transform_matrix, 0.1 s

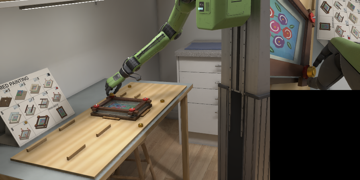R 340 -586 80, 6 -57 -82, 99 11 0, 16, tips 15 25 124, 15 69 125, 6 45 71, -10 40 65. Base. Camera 997 1064 648, -42 -86 -30, -88 46 -7
matrix: -0.090 0.994 0.057 0.340 0.816 0.107 -0.568 -0.586 -0.571 -0.004 -0.821 0.080; gripper: 0.016; thumb: 0.015 0.025 0.124; index: 0.015 0.069 0.125; middle: 0.006 0.045 0.071; ring: -0.010 0.040 0.065
base: 0.000 0.000 0.000

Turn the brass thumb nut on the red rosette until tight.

matrix: -0.337 0.886 0.317 0.338 0.648 0.463 -0.605 -0.586 -0.683 0.002 -0.730 0.079; thumb: 0.014 0.025 0.124; index: 0.015 0.068 0.125; middle: 0.006 0.045 0.073
